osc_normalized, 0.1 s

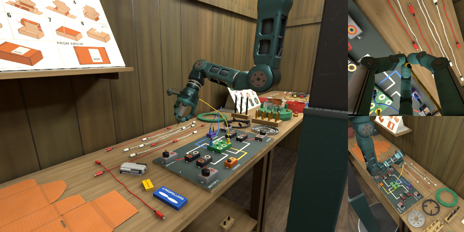R 410 80 147, 41 7 -91, 45 -88 13, 7, tips 0 -10 150, 10 6 151, -11 6 151. Base. Camera -171 689 396, 69 -68 -27, -71 -71 -3

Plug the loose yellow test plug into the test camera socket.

[-0.035, -0.007, 0.029, -0.036, -0.029, 0.019, 0.83, -0.003, 0.007, -0.007, -0.006, 0.000, -0.006, 0.000, 0.000, 0.000, 0.000, 0.000, 0.000]
